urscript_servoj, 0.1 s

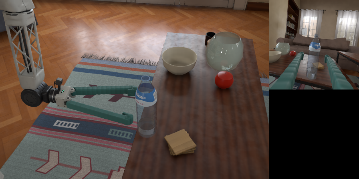R joints -77 54 138 -111 89 11, 585 576 171, 99 13 -8, 13 -99 0, 135. Torso joints 99. Camera 807 -76 878, -22 71 -67, 97 25 -5
servoj([-1.3396, 0.9384, 2.4130, -1.9391, 1.5540, 0.1977])
rq_move(74)
set_torso([0.099])

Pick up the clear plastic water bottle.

servoj([-1.2767, 0.9416, 2.3921, -2.0125, 1.5609, 0.1758])
rq_move(92)
